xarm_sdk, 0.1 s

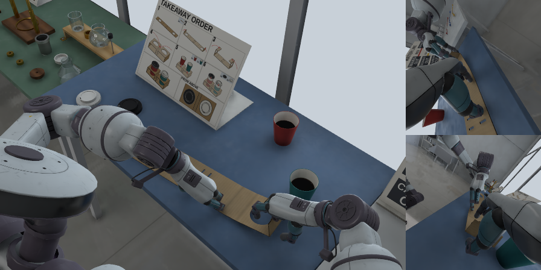R 602 -256 56, -1 30 -95, -3 95 30, 43, tips 21 15 149, 21 102 150, 9 54 94. L 589 -53 25, 43 7 -90, -4 100 5, 53, tips 22 -8 153, 21 -108 154, 8 -55 93. Base. Camera 9 -501 1067, 54 42 -73, 62 -79 0
right.set_servo_cartesian([601.9, -256.4, 56.0, 162.6, 0.3, -178.0])
right.set_gripper_position(306)
right.move_thumb(20.9, 14.6, 148.5)
right.move_index(21.2, 101.8, 150.3)
right.move_middle(8.6, 54.0, 93.6)
left.set_servo_cartesian([588.7, -52.7, 25.0, 176.6, 25.8, -179.2])
left.set_gripper_position(382)
left.move_thumb(21.7, -7.5, 153.1)
left.move_index(21.4, -108.3, 154.3)
left.move_middle(8.4, -54.6, 92.7)
base.move(0.0, 0.0, 0.0)

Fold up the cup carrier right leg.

right.set_servo_cartesian([606.6, -259.8, 60.2, 152.9, 0.0, -178.0])
right.set_gripper_position(408)
right.move_thumb(22.9, 2.6, 153.5)
right.move_index(21.2, 112.8, 155.3)
right.move_middle(8.5, 53.5, 93.9)
left.set_servo_cartesian([589.6, -50.6, 16.9, 174.4, 25.2, -180.0])
left.set_gripper_position(366)
left.move_thumb(21.7, -8.0, 153.1)
left.move_index(25.1, -103.1, 155.1)
left.move_middle(8.4, -54.6, 92.6)
